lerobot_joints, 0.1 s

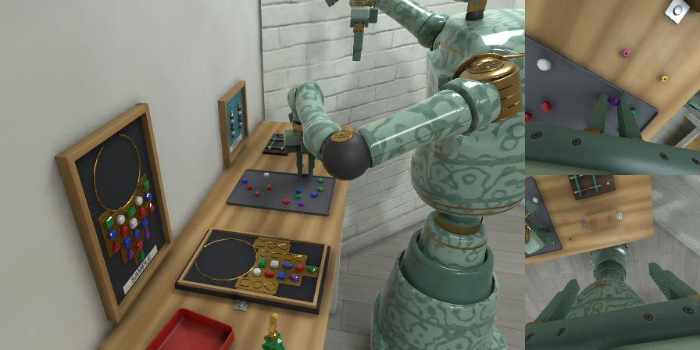R joints 126 31 -79 117 -101 126 -134, 334 -100 300, 0 0 -100, 0 -100 0, 110. L joints 79 35 -79 109 115 -117 38, 441 135 27, -1 0 -100, -96 -30 1, 18. Torso joints 323. Base. Camera 301 1080 558, 23 -84 -49, -97 -25 -4
{"right_j1.pos": 125.6, "right_j2.pos": 31.5, "right_j3.pos": -78.8, "right_j4.pos": 116.6, "right_j5.pos": -100.8, "right_j6.pos": 125.8, "right_j7.pos": -133.6, "right_grip.pos": 100, "left_j1.pos": 78.7, "left_j2.pos": 35.4, "left_j3.pos": -79.1, "left_j4.pos": 109.2, "left_j5.pos": 115.0, "left_j6.pos": -116.8, "left_j7.pos": 38.1, "left_grip.pos": 16, "t1.pos": 322.6, "forward.pos": 0.0, "left.pos": 0.0, "turn_left.pos": 0.0}

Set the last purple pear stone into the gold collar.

{"right_j1.pos": 125.4, "right_j2.pos": 31.4, "right_j3.pos": -78.9, "right_j4.pos": 116.7, "right_j5.pos": -100.8, "right_j6.pos": 125.6, "right_j7.pos": -133.4, "right_grip.pos": 100, "left_j1.pos": 79.7, "left_j2.pos": 38.1, "left_j3.pos": -77.4, "left_j4.pos": 111.0, "left_j5.pos": 118.3, "left_j6.pos": -119.0, "left_j7.pos": 37.2, "left_grip.pos": 8, "t1.pos": 323.7, "forward.pos": 0.0, "left.pos": 0.2, "turn_left.pos": 0.0}
